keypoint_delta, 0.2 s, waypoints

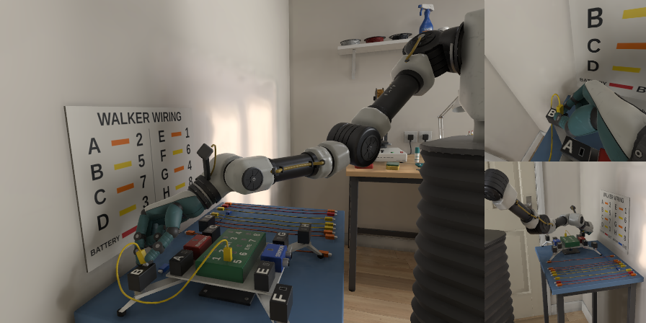R -172 236 458, -18 70 -69, -98 -4 20, 0, tips 25 40 122, 16 58 126, 7 45 62, -10 43 56, -22 42 51. Base. Camera 324, -1 16 99, 100 4 0

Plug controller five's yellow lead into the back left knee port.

R505515496505501501505502501t496527486i507465481m500500500r500500500l501499500
